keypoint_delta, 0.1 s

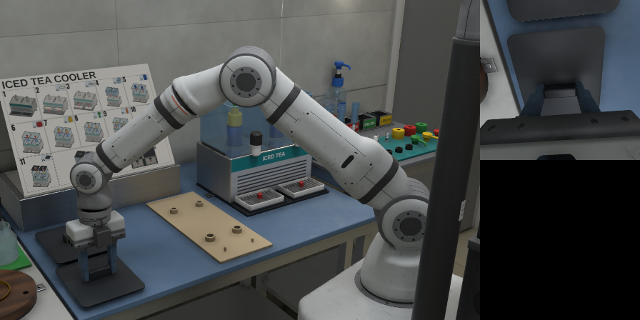R -287 663 1075, 0 100 0, 82 0 58, 49. Camera 691, 1 35 94, 100 -2 0

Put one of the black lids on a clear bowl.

R500494500508501506492501494
